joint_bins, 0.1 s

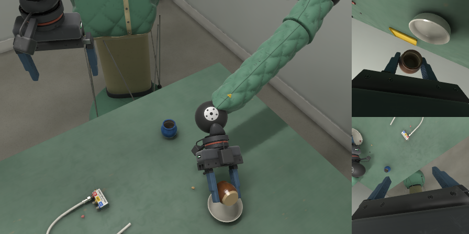R joints 117 34 -94 99 -67 97 -114, 736 -79 383, 0 0 -100, 0 -100 0, 110. L joints 103 48 -120 108 16 -55 -64, 929 260 94, 91 4 -42, -15 96 -24, 52. Torso joints 561. Camera 1226 75 817, -61 10 -78, 14 99 2

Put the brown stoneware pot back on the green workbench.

128 128 128 128 128 128 128 255 131 128 129 129 146 128 126 98 128
